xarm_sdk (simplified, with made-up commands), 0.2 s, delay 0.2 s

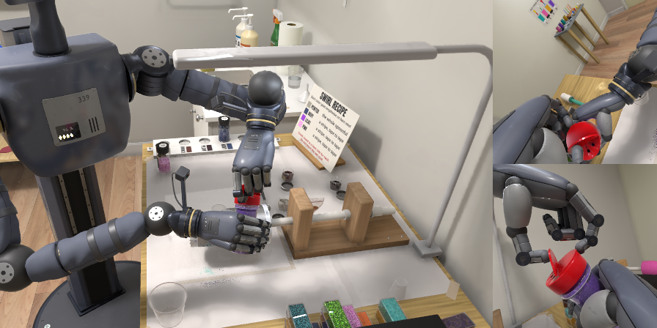R 553 212 214, 32 87 -38, 85 -8 52, 0, tips 16 45 118, 17 54 123, 4 48 120, -12 53 122, -28 62 109. L 522 192 284, 16 3 -99, -51 86 -6, 17, tips 17 -25 106, 17 -71 108, 6 -44 68, -10 -41 60, -22 -40 55. Base. Camera 1021 -251 811, -63 54 -56, 64 77 3
right.set_servo_cartesian([552.6, 212.4, 213.9, 125.9, -49.8, 130.9])
right.set_gripper_position(0)
right.move_thumb(16.2, 45.3, 118.3)
right.move_index(17.1, 53.5, 123.1)
right.move_middle(4.4, 47.6, 119.8)
right.move_ring(-12.5, 52.6, 121.9)
right.move_little(-27.8, 61.9, 108.6)
left.set_servo_cartesian([522.3, 192.3, 284.1, -176.7, 8.4, -149.0])
left.set_gripper_position(153)
left.move_thumb(17.1, -25.0, 105.6)
left.move_index(16.7, -70.8, 108.0)
left.move_middle(6.1, -43.8, 67.9)
left.move_ring(-10.0, -41.3, 60.2)
left.move_little(-21.7, -40.0, 54.7)
base.move(0.0, 0.0, 0.0)

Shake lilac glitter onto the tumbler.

right.set_servo_cartesian([554.6, 209.9, 215.2, 126.4, -50.5, 130.8])
right.move_thumb(23.2, 70.3, 104.2)
right.move_index(19.8, 34.5, 114.6)
right.move_middle(4.5, 47.3, 119.6)
right.move_ring(-12.5, 52.5, 121.9)
right.move_little(-28.0, 61.0, 108.6)
left.set_servo_cartesian([521.1, 194.0, 282.5, -177.0, 8.4, -149.1])
left.set_gripper_position(400)
left.move_thumb(16.0, -4.3, 123.7)
left.move_index(15.5, -87.0, 124.4)
left.move_middle(6.0, -43.7, 73.8)
left.move_ring(-10.0, -39.7, 64.1)
left.move_little(-20.7, -38.7, 58.8)
base.move(-0.1, 0.0, 0.0)
